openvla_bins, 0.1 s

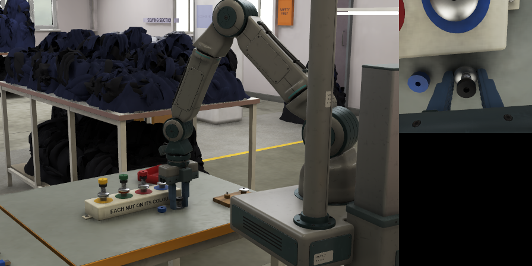R -60 206 1645, 1 98 21, 79 -13 60, 31. Base. Camera 1373, 0 -98 -21

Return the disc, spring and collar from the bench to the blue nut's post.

128 124 127 128 128 128 48 128 128 128
